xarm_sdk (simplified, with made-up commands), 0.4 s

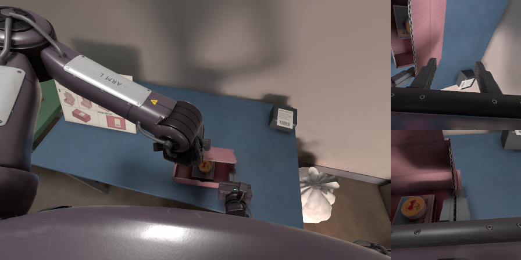R 370 -110 905, 90 -1 -43, -1 -100 0, 2. L 405 23 1066, 56 -17 -81, 83 7 56, 62. Base. Head 7 57. Camera 124 8 1577, 53 7 -84, 12 -99 0
right.set_servo_cartesian([370.1, -110.4, 905.4, 180.0, -64.7, -0.3])
right.set_gripper_position(12)
left.set_servo_cartesian([405.2, 22.8, 1066.5, 145.5, 10.6, 87.7])
left.set_gripper_position(476)
base.move(0.0, 0.0, 0.0)
head.move(7.0, 57.3)

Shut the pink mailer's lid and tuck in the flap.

right.set_servo_cartesian([369.9, -111.1, 905.6, 180.6, -65.1, -1.0])
right.set_gripper_position(4)
left.set_servo_cartesian([380.3, 2.1, 1018.0, 152.4, 9.3, 85.8])
base.move(0.1, 0.1, 0.0)
head.move(7.1, 57.3)
